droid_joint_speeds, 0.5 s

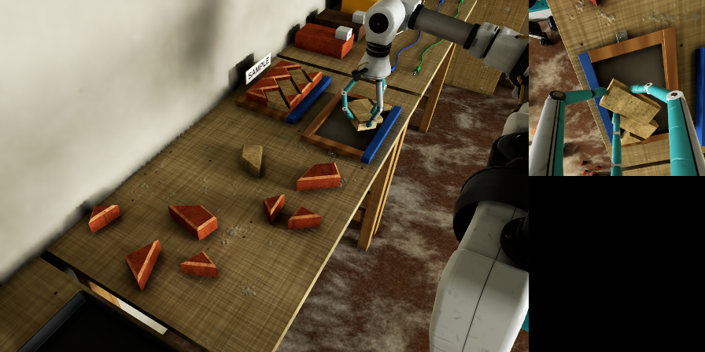R joints 91 88 -76 91 -90 97 -137, 463 -536 71, 0 0 -100, 78 -63 0, 54, tips 0 -28 197, 31 17 199, -31 18 199. Torso joints 236. Base. Camera 110 427 774, 43 -59 -69, -81 -59 0

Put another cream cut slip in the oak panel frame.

[-0.04, 0.03, -0.02, 0.06, -0.03, -0.11, 0.00, 0.78, 0.000, 0.000, 0.000, 0.000, 0.000, 0.000, 0.000, 0.000, 0.000, 0.000, 0.000, 0.000, 0.000]
